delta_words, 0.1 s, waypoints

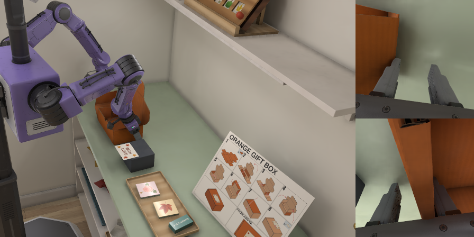R -95 1052 1488, 36 92 14, -48 5 88, 49. L -287 1010 1761, 16 94 -30, -45 34 83, 47. Base. Camera 1874, 5 53 85, 100 -9 0

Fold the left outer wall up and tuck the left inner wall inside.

R right 3 down 13 near 1 tipright 2 L right 14 up 7 near 19 tipnear 5 tipright 2 open 1 B500500500
